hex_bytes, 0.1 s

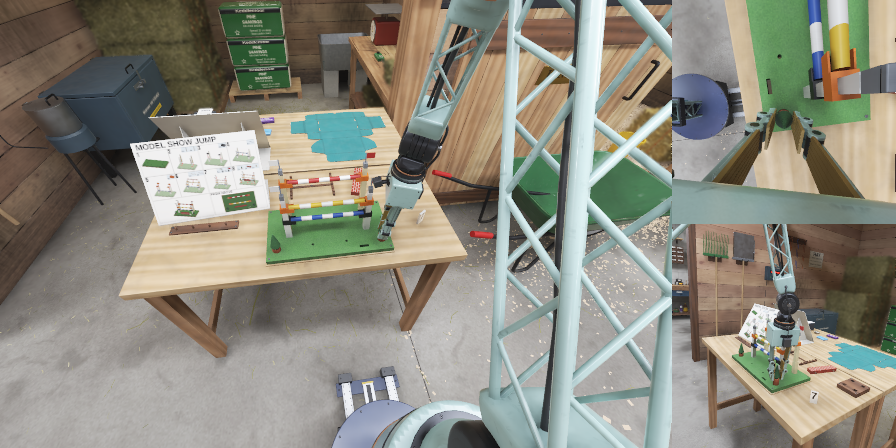R 164 680 581, -12 99 1, 13 0 99, 32. Base. Camera 754, 0 75 66, 100 0 0

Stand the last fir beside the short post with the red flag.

7FA80082E800800800D9F800800800
